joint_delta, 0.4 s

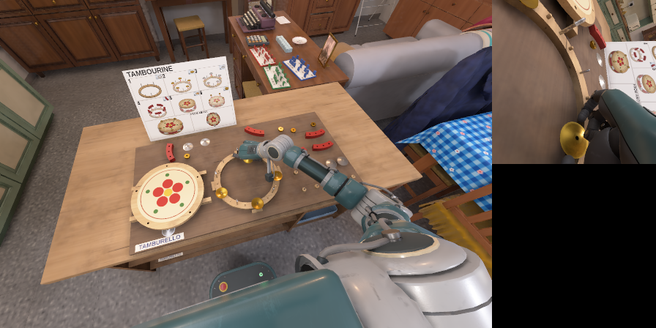R joints 20 41 -38 94 54 -42 -48, 551 -149 17, 38 -11 -92, 40 92 5, 31, tips 16 15 107, 16 79 109, 6 44 74, -10 40 66, -22 39 60. Torso joints 773. Base. Camera 120 -22 680, 52 -14 -84, -27 -96 0

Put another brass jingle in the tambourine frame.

R500500500499502501498489t500507499i501491499m500500500r500500499l500500500 B500500500
